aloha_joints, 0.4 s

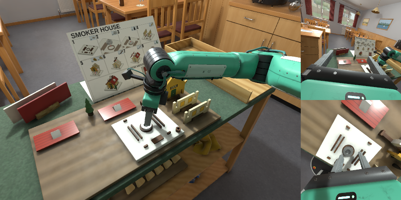R joints 62 47 -64 112 -111 94 28, 557 -210 76, 12 6 -99, 52 -85 1, 47. L joints 21 72 -17 143 32 -30 -127, 513 219 318, 82 -57 -7, -57 -82 8, 110. Torso joints 579. Base. Camera 254 121 525, 51 -57 -64, -75 -67 -1
[0.360, 1.258, -0.304, 2.495, 0.564, -0.523, -2.222, 1.00, 1.076, 0.812, -1.124, 1.955, -1.932, 1.643, 0.481, 0.43, 0.579, 0.000, 0.000, 0.000]

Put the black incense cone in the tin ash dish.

[0.361, 1.257, -0.305, 2.494, 0.565, -0.523, -2.223, 1.00, 1.051, 0.973, -1.046, 2.025, -1.942, 1.629, 0.682, 0.29, 0.579, 0.000, 0.000, 0.000]
